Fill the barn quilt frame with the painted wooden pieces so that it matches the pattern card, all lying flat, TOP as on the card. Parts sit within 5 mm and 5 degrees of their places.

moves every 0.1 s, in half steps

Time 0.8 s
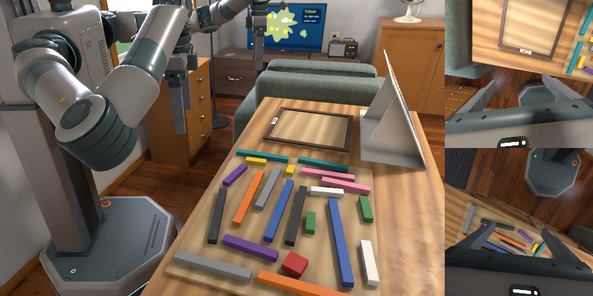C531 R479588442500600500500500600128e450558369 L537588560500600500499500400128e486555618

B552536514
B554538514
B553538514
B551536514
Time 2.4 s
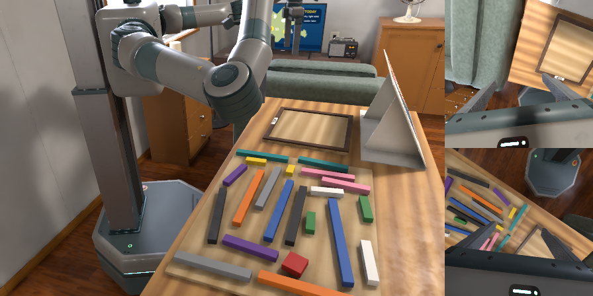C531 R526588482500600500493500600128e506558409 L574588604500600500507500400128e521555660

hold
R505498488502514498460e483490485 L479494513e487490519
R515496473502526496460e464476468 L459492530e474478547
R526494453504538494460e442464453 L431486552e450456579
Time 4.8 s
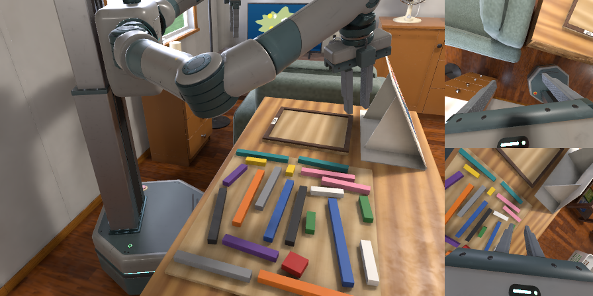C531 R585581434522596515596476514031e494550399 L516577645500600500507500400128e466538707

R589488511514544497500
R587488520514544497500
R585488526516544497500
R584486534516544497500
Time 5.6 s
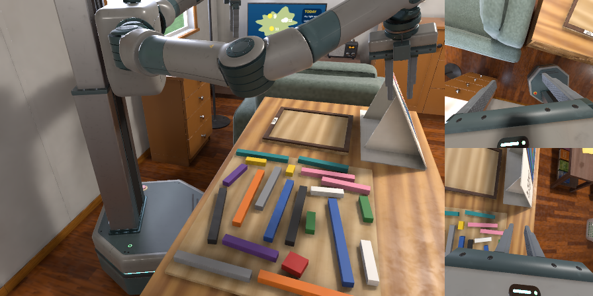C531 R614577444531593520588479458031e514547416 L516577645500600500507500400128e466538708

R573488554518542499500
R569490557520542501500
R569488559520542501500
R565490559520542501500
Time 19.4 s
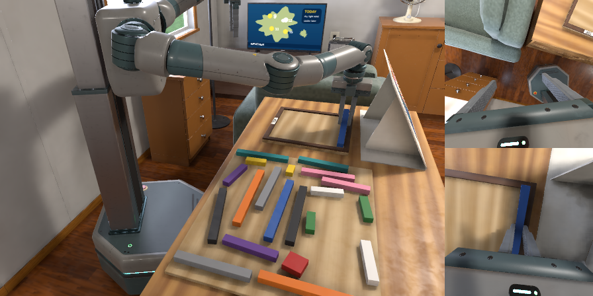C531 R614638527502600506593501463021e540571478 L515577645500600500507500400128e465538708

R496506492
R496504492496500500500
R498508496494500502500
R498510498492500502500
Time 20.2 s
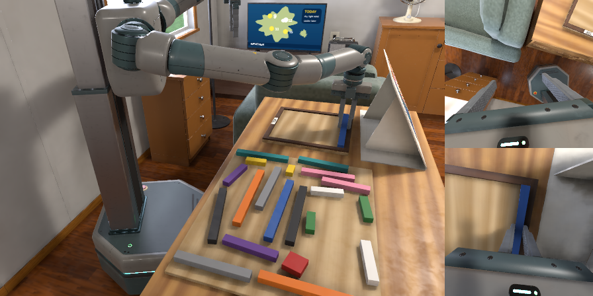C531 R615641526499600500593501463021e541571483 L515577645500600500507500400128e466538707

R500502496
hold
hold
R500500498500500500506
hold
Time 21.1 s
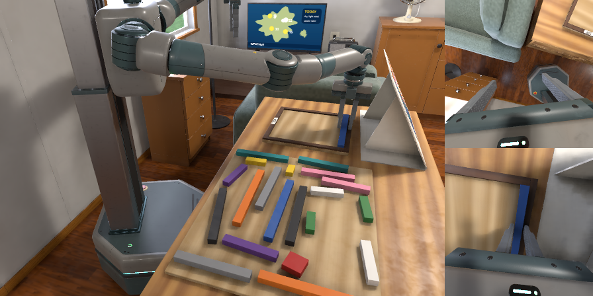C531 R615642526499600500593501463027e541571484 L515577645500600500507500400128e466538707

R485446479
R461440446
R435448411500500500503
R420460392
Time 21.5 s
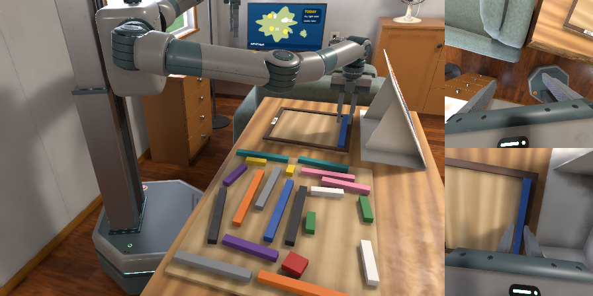C531 R610633519501600500593499463031e540568470 L515577645500600500507500400128e466538707

R414472384
R414482382
R412490382
R412496382
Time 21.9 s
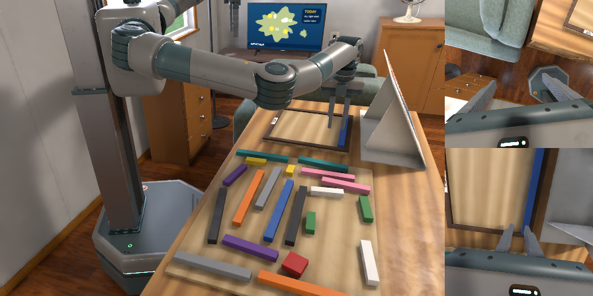C531 R598629502501600500593499463030e531569444 L515577645500600500507500400128e465538708

R412498382500502502500
R412498382
R412500382
R412500382
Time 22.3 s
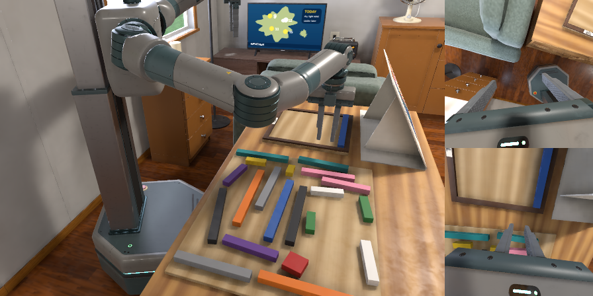C531 R581629479501600500593499462030e517570422 L515577645500600500507500400128e465538708

R414498382
R414498382
R414498384
R412500384
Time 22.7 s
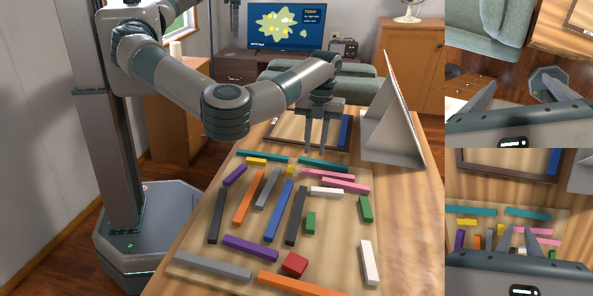C531 R567629458501600500593499462030e500568405 L515577645500600500507500400128e466538708

R412500384
R414500384
R416502386
R418504390
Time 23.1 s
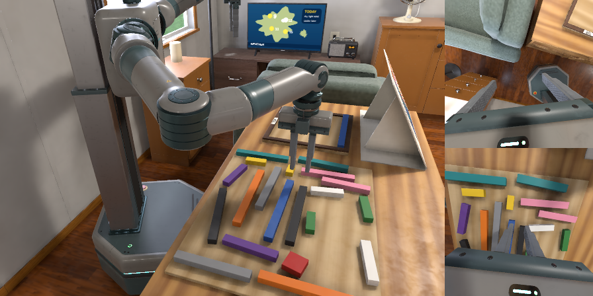C531 R552629438501600500593499462030e480564392 L515577645500600500507500400128e466538707

R425504400
R436504415
R448504433
R463504452
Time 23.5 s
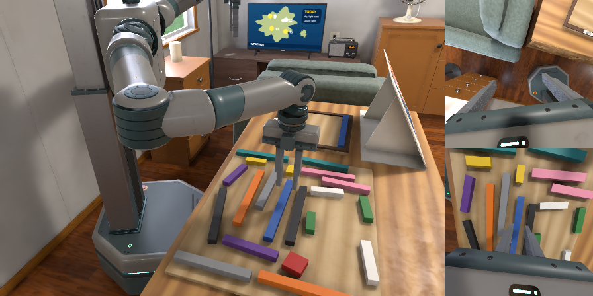C531 R541630422501600500593500462030e464559386 L515577645500600500507500400128e466538707

R476502471
hold
R496498496
R498498500
hold
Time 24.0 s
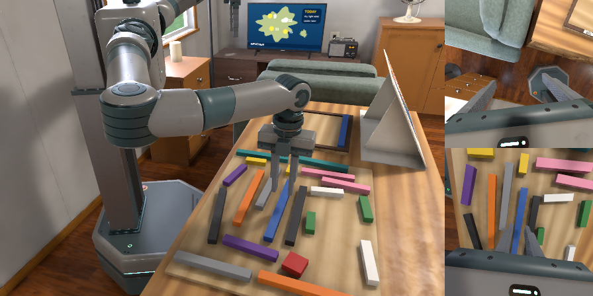C531 R538631419500600500593500462030e460558385 L515577645500600500507500400128e466538707

hold
hold
hold
R498498504
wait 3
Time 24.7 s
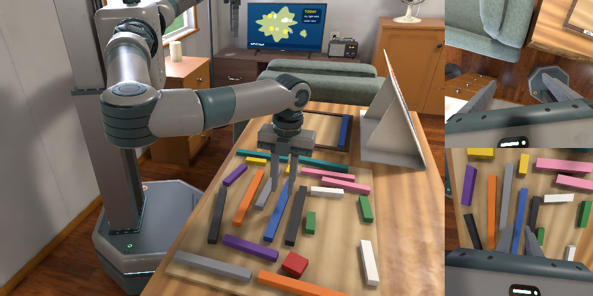C531 R538631419500600500593500462030e460558385 L515577645500600500507500400128e466538707

R500522502500502500500
R500546504
R500556504
R498548502
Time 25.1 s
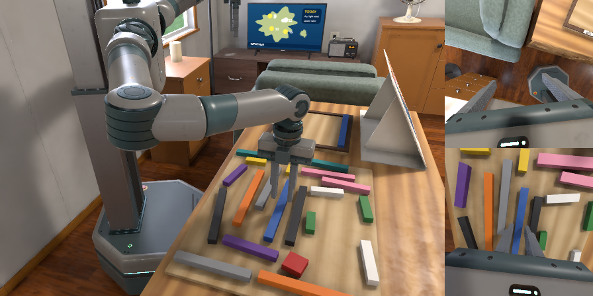C531 R539638419500600500592500461030e461560385 L515577645500600500507500400128e466538707

R498534500
R498524500
R498514500
hold
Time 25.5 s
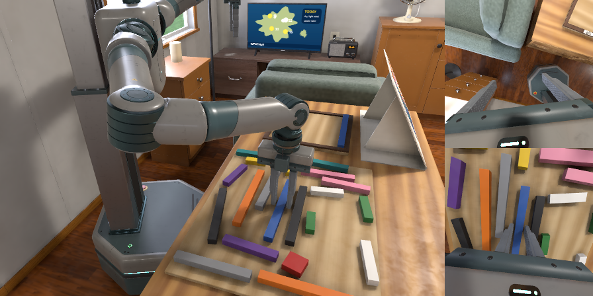C531 R539642419500600500592500461030e462561385 L515577645500600500507500400128e466538707

hold
R498498500500500500488
hold
hold
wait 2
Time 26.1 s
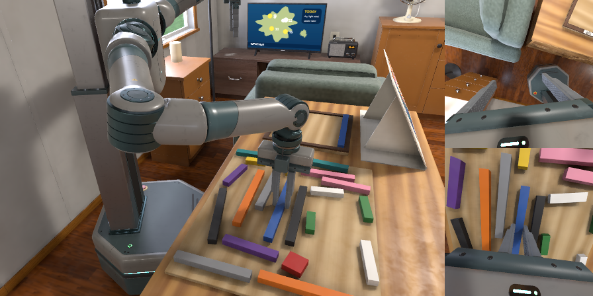C531 R538643419500600500592500461021e462561385 L515577645500600500507500400128e466538707

hold
R498462502
R500426504500502498500
R507402520500514498500
R516404537500528500500
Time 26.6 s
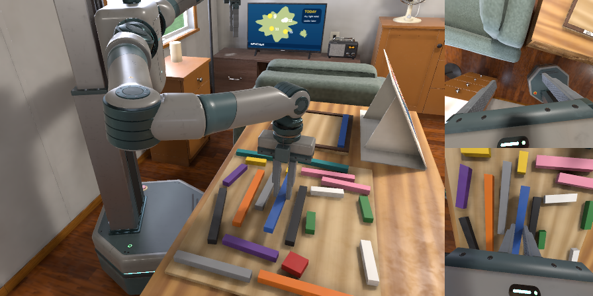C531 R539633420501600500591499459021e461559385 L515577645500600500507500400128e466538707

R527424561502538500500
R534444574500544500500e571508522
R538464586500546500500e577512526
R541478592500546500500e584516532
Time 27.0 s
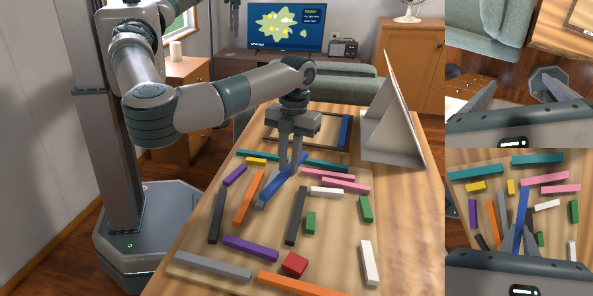C531 R544622432501600500578499438021e471560388 L515577645500600500507500400128e466538707

R543488594500544500500e588520538
R543494594500544500500e588520542
R543496594500544500500
R541498596502546500500
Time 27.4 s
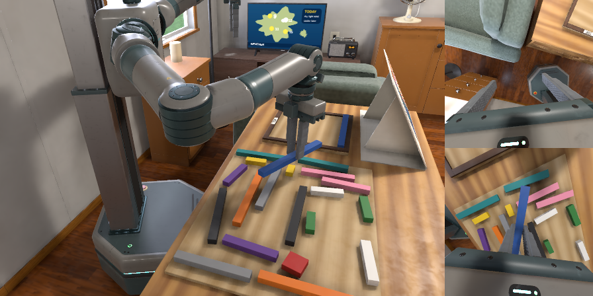C531 R552621448500600500559500419021e486563395 L515577645500600500507500400128e466538707

R543498596502546500500
R543498596500546498500
R543498594500544498500
R541498594500544498500
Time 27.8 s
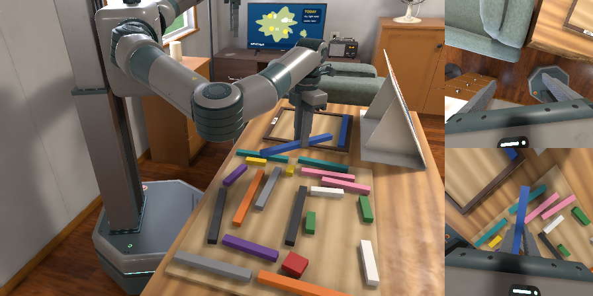C531 R559621465500600500534500406021e500567405 L515577645500600500507500400128e466538707

R543498594500544500500
R543498596500544500500
R543500594500546498500
R541500594500546498500
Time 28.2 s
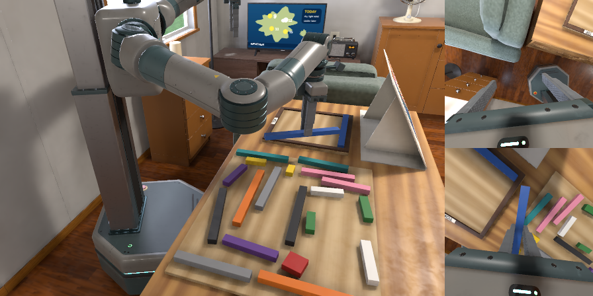C531 R567621481500600500508500400021e513569417 L515577645500600500507500400128e466538707

R541502592500546498500
R538504586500544498500
R534506576500544498500e548504568
R527506563502542500500
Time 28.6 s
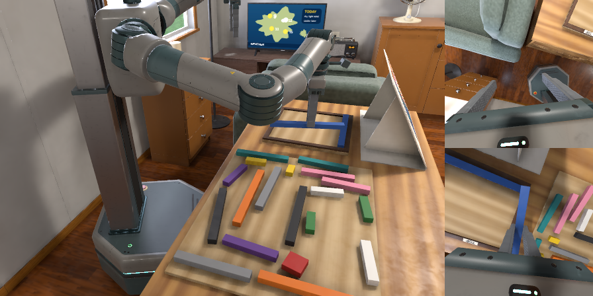C531 R574622497500600499481499402021e523571430 L515577645500600500507500400128e466538707

R520504545502536500500
R514502529502526498500
R507500516500514498500
hold
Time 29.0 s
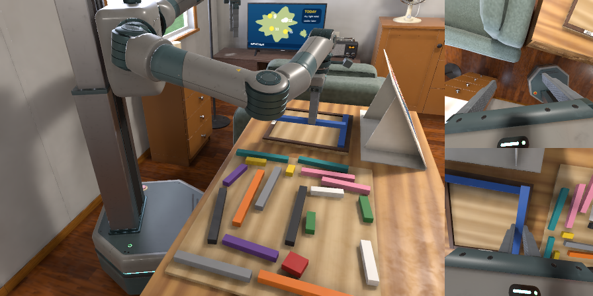C531 R577623503501600500463500407021e527571436 L515577645500600500507500400128e466538707

hold
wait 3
R498498498
R498498496
hold
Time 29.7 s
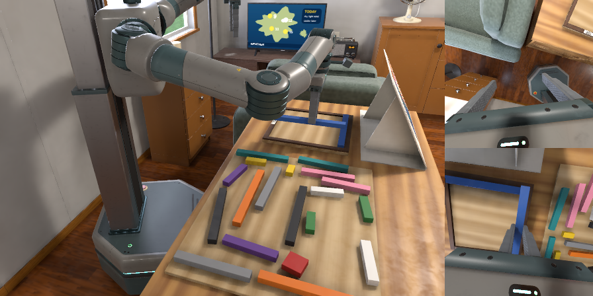C531 R577623503501600500463500407021e527571436 L515577645500600500507500400128e466538707

hold
hold
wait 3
R484536507500502502500
R471570512
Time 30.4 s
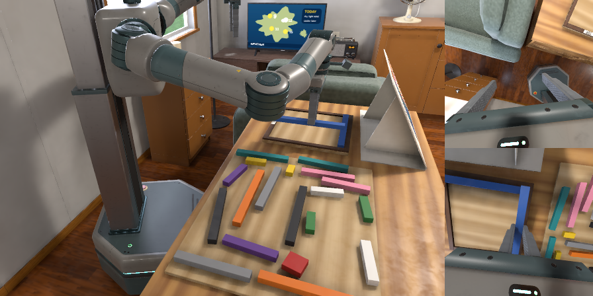C531 R576626504500600500463500407021e527572436 L515577645500600500507500400128e466538707

R471588512
R482574505
R494550500502500500500
R498528498
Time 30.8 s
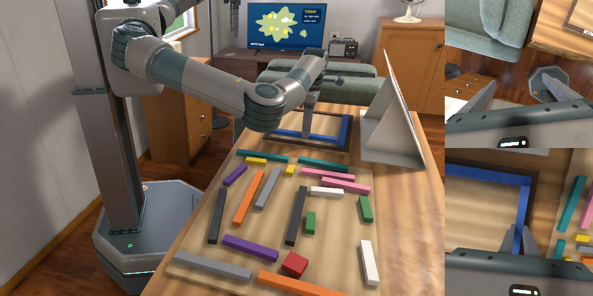C531 R573638505500600500462499407021e525579436 L515577645500600500507500400128e466538707

R502512498
R502504498
R502506498
R500510498
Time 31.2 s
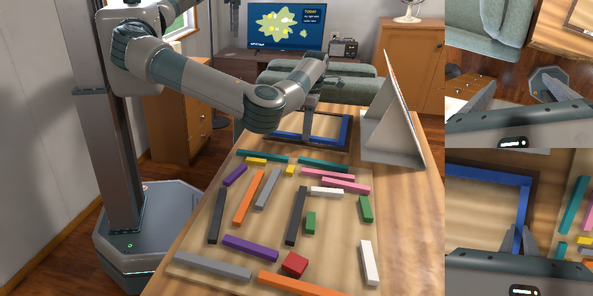C531 R574640505500600500462500407021e524580436 L515577645500600500507500400128e466538707

R498510496
R496508494
R496506494
hold
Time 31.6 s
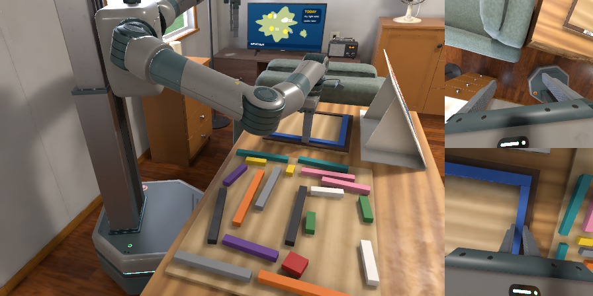C531 R574642504500600500462500407021e524581435 L515577645500600500507500400128e466538707

hold
hold
R498500498500500500506
hold
hold
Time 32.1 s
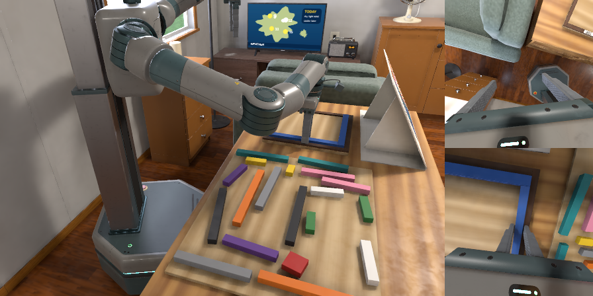C531 R574642504500600500462500407027e524581435 L515577645500600500507500400128e466538707

hold
R498486498500498500500
R498464498500492500500
R495446484500482500500
R488440457500470500500
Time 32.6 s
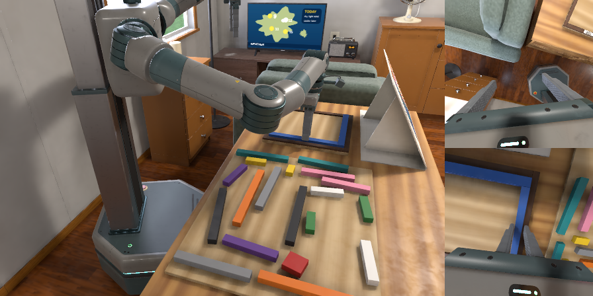C531 R573638504500600500467500406027e524579435 L515577645500600500507500400128e466538707

R478446429500462500503
R473458411500456500500
R471472405500454500500
R471482405500454500500
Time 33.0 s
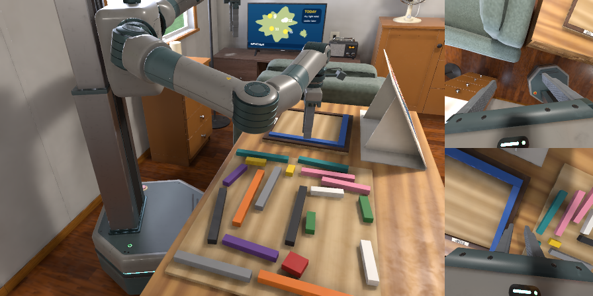C531 R570630490500600500491500400030e518573424 L515577645500600500507500400128e466538707

R471490405500456500500
R471494405500456500500
R471496405500456500500
R471498405500456500500
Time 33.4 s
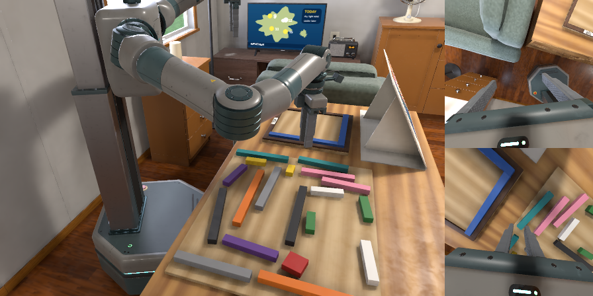C531 R565629474500600500518500402030e507571412 L515577645500600500507500400128e466538707

R471498405500456500500
R471498405498454500500
R471498405498454500500
R471498405500454502500
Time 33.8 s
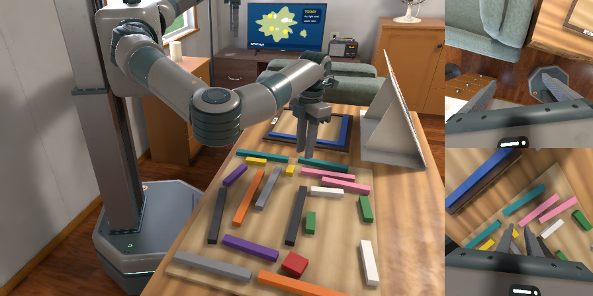C531 R561629457501600500544499410030e496568402 L515577645500600500507500400128e466538707

R471498405500456502500
R471498405500456500500
R471500405500456500500
R471500405500456500500
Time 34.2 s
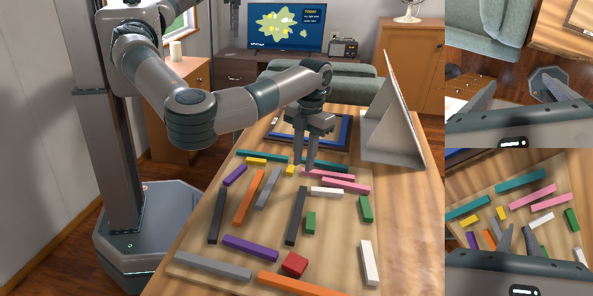C531 R556629441500600500566500425030e484565394 L515577645500600500507500400128e466538707

R471502407500456500500
R473504411500454500500
R474504419500454500500
R476506429498454500500
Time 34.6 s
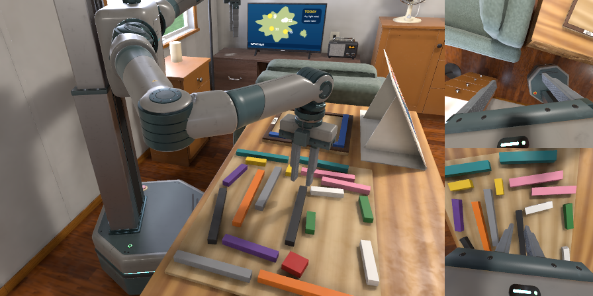C531 R552629427500600501582500443030e474563389 L515577645500600500507500400128e466538707

R481504445498460500500
R488504461498470500500
R493502476500482500500
R495500488
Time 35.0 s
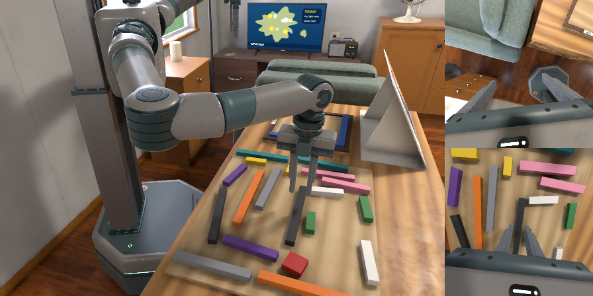C531 R549631417500600500593500464030e469562388 L515577645500600500507500400128e466538707

R496498496500496500500
hold
hold
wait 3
R500498504
